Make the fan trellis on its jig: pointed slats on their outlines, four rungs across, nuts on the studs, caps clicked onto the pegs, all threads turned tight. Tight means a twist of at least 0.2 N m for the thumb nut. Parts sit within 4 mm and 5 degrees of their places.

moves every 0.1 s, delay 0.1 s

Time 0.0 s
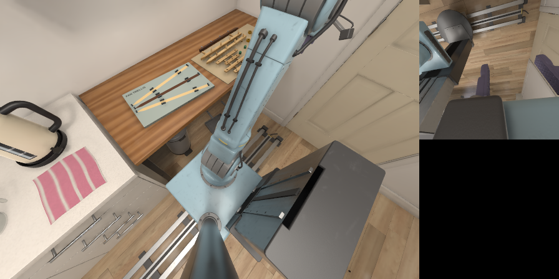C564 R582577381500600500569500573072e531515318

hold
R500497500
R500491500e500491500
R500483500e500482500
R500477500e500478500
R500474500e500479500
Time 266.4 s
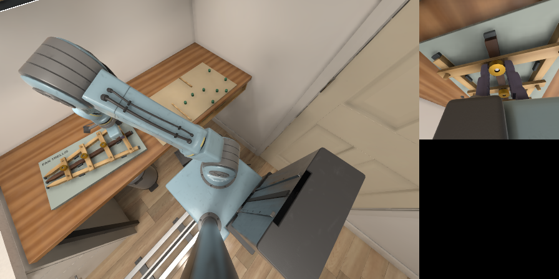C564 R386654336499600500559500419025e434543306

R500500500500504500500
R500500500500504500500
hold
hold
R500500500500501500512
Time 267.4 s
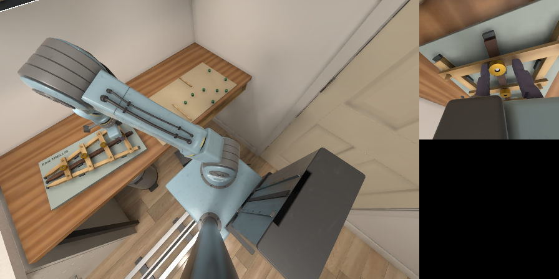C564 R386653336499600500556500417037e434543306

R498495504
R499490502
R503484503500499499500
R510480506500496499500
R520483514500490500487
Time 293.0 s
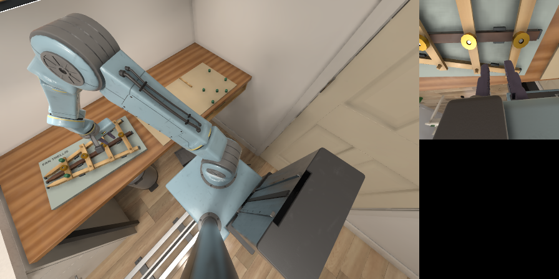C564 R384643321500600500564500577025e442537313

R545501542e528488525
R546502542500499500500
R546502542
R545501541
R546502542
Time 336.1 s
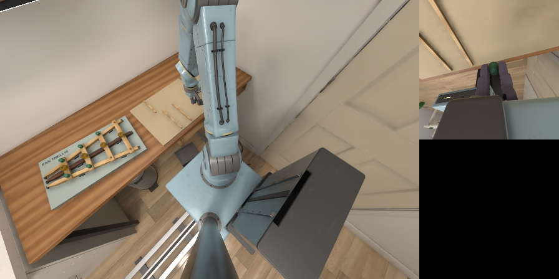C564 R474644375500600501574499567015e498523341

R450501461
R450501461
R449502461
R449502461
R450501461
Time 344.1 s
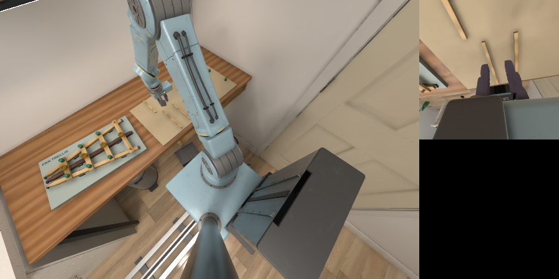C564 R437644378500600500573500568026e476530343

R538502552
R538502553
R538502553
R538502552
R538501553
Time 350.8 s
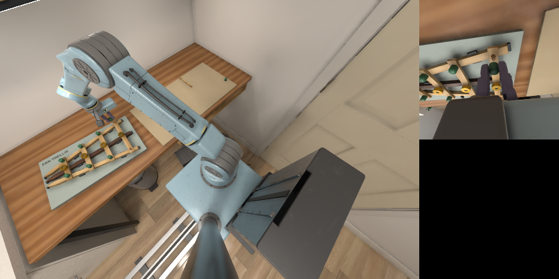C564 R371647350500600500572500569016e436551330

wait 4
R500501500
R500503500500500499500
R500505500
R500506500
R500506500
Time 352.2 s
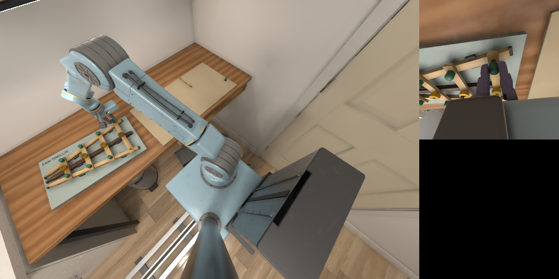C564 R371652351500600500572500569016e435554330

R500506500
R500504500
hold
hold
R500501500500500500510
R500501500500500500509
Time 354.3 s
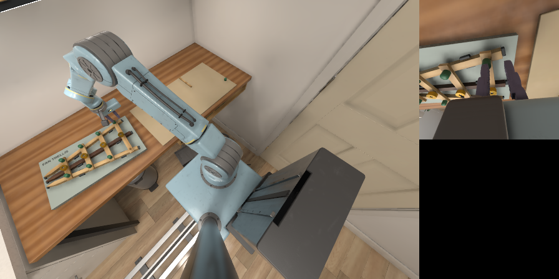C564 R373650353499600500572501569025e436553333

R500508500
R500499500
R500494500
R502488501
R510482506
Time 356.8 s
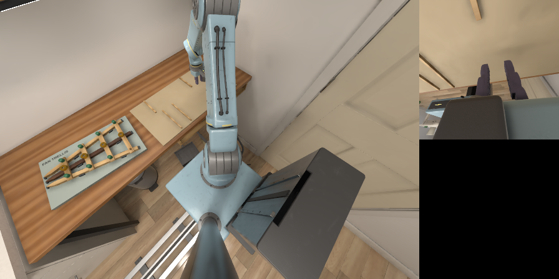C564 R484645416500600500571500570025e503537360

R554502531
R554502531
R552502530
R546505526
R536509520
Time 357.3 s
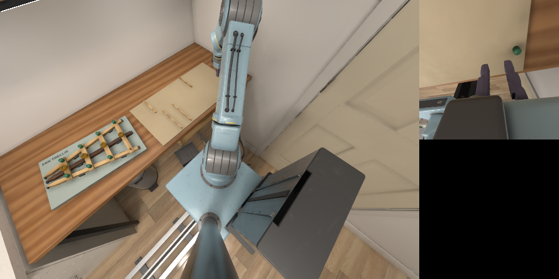C564 R513646433500600500571500570025e519545367

R523513513
R511514507
R503509502501499500500
hold
R500500500
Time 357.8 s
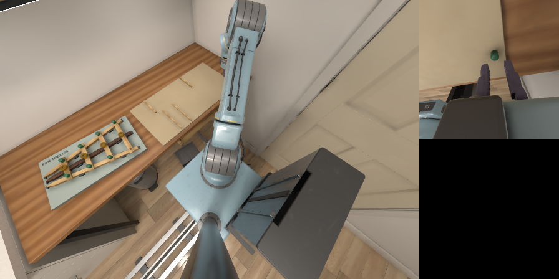C564 R522652438500600500571500571025e525552372

hold
hold
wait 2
R500509500
R500519501500499500500
R500521502
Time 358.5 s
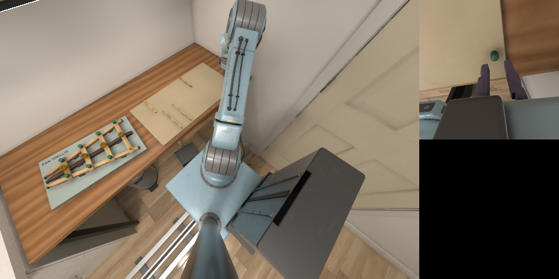C564 R522653438500600501571500571025e525553373

R500517501
R501510501
hold
R501501501
R501500500500500499475
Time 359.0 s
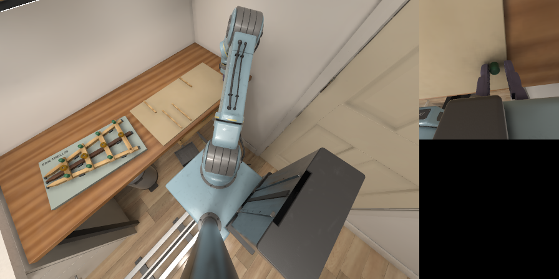C564 R522661439500600501570500571025e526558376

hold
hold
hold
hold
hold
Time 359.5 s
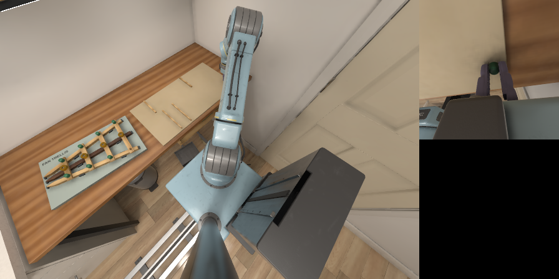C564 R523661439501600501570499571016e525558376

hold
hold
R500495500
R500489500
R499478499
R497468497
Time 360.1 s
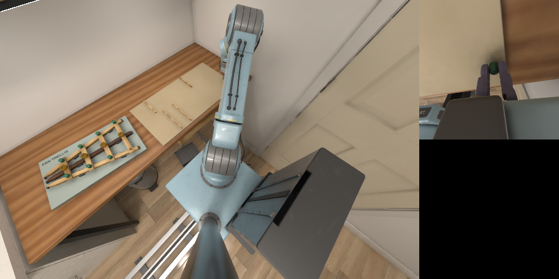C564 R523657439501600501570499571015e525556375

R486465486
R472470472e490468476
R462483462e485469476
R459495457e480474479
R457501456e477478480
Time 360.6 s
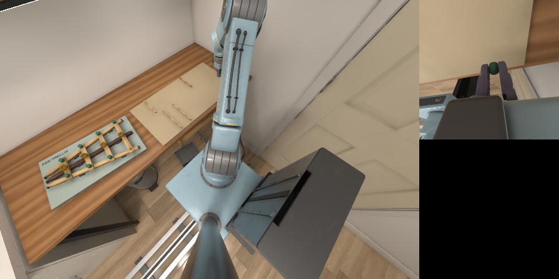C564 R510643426501600501570499571015e520542364

R457502455e476480481
R457501455e475482481
R457501456e475485481
R457502455e474487482
R457501455e473488482
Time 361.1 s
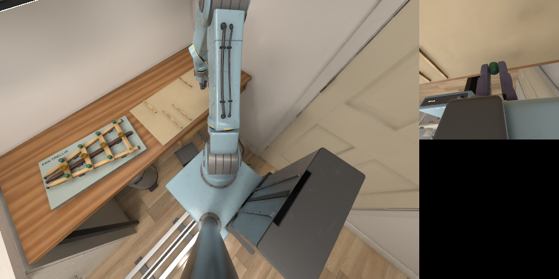C564 R486644401501600501570499571015e507530353

R456501456e473490481
R457501456e473492481
R457502455e472493481
R457501456e471494481
R457502456e471496481
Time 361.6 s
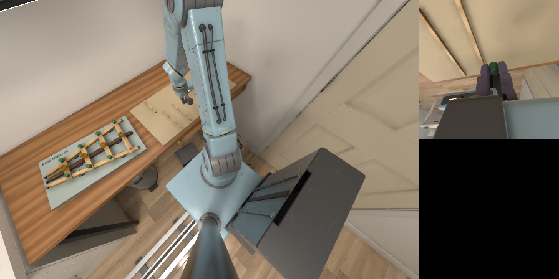C564 R462645376501600501570499571015e491525342

R456501455e471497480
R456501455e471498479
R456501455e471500478
R456502455e471501478
R457502456e472503478
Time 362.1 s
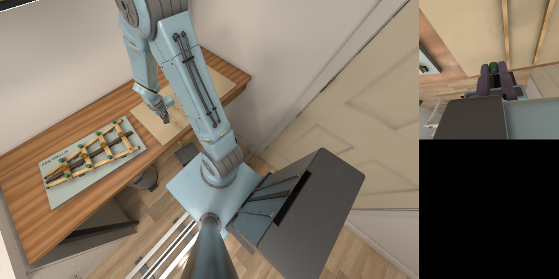C564 R438645351501600501570499571015e475524331

R457501456e473504477
R457501455e473505477
R457501456e473506477
R460502459499499501500e475507478
R465501464e479507481
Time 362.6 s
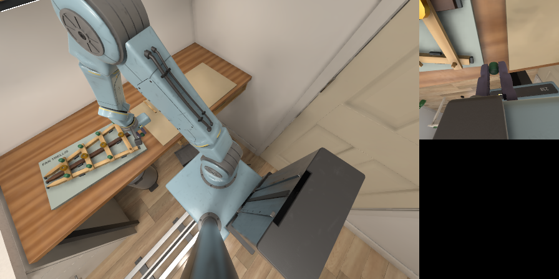C564 R414646326501600501570499571015e459526318

R471501470e483507485
R478501477e488506488
R486500485e492504492
R493500493e496502497
hold
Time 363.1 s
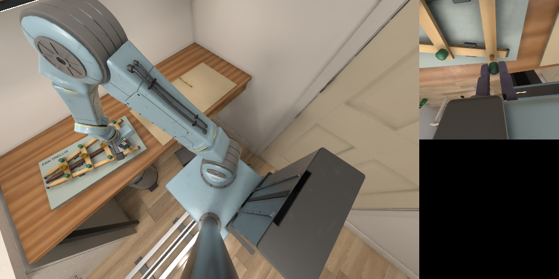C564 R402647313500600500570500572015e450530309

hold
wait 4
R500501500
R500503500
R500505500
R500506500
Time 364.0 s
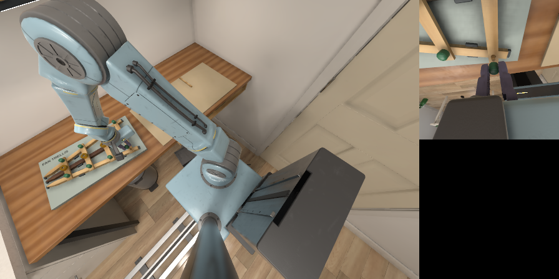C564 R402647313500600500569500572015e450530309

R500506500
R500506500
R500506501
R500505501
R500505500
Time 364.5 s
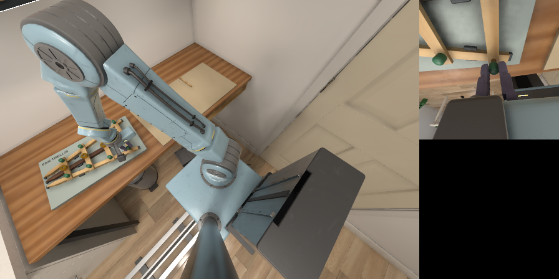C564 R402651313500600500569500572015e447532310

R500506499
R500505500
R500503500
hold
hold
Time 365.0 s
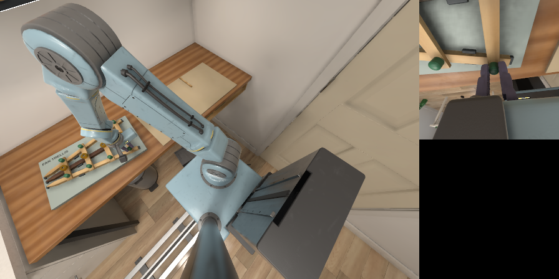C564 R402653313500600500570500572015e446533310

hold
R500500500500500500510
hold
hold
hold
R500495500
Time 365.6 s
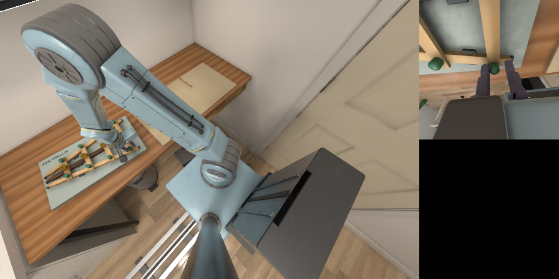C564 R402653313500600500570500572025e446533310

R499486499
R502485501
R507493507
R508501509
R504505505
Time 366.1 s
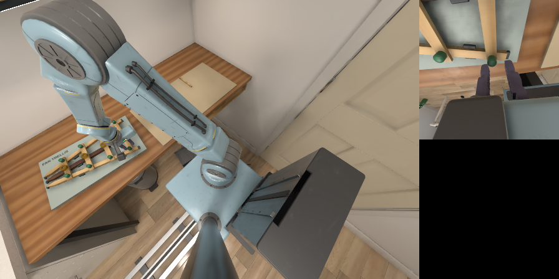C564 R403648314500600500570500572025e449530310

R501507500
R500508500
R500510500
R500512500
R500514500
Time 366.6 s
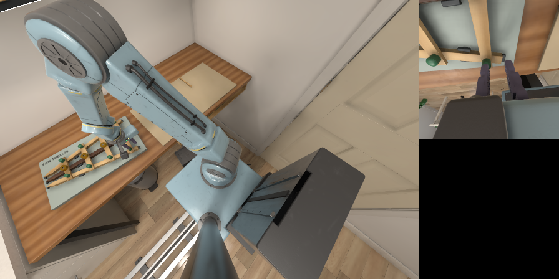C564 R403650315499600500570501572025e449531311

hold
hold
R500506500
R500496500
R501480500
R502462502500500500540
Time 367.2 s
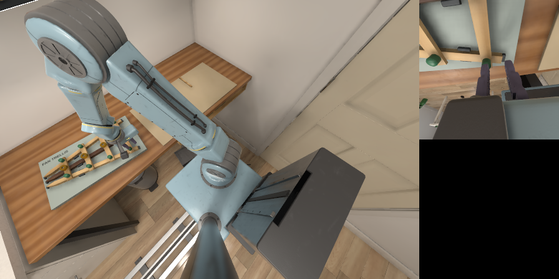C564 R404649315500600500570500572025e450531311

R509452511500500500540
R518452523500500500540
R529465535500500500534
R536481543
R538491548
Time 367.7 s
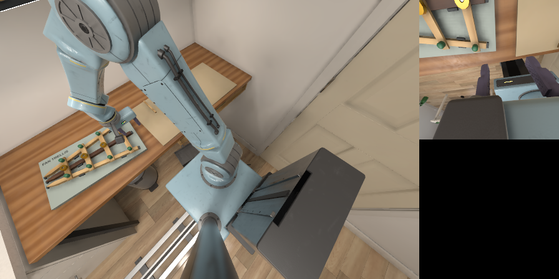C564 R411627325500600500570500572065e468519311

R539495548
R537497545
R532497540
R525497531
R519498523
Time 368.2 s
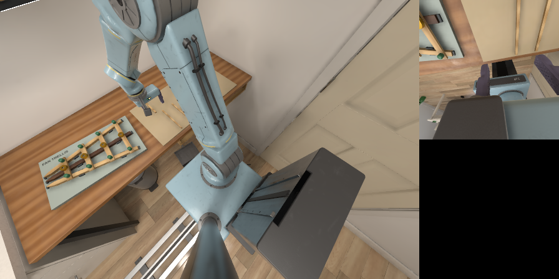C564 R432624350500600500569500572072e481516317

R511500513
hold
hold
hold
hold
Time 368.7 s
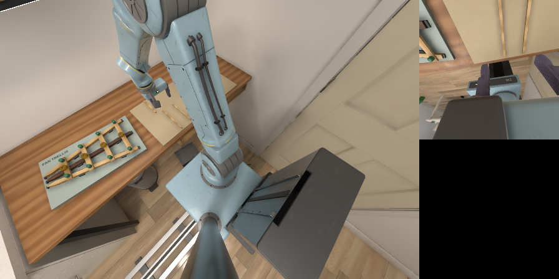C564 R437624356500600500570500572072e483516319

hold
hold
hold
hold
hold
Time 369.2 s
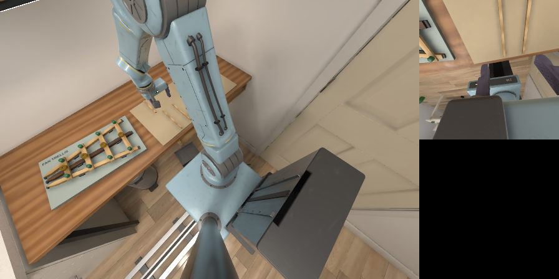C564 R437624356500600500570500572072e483516319

hold
hold
hold
hold
hold
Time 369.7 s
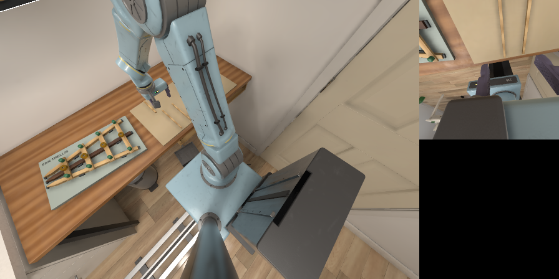C564 R437624356500600500570500572072e483516319

done
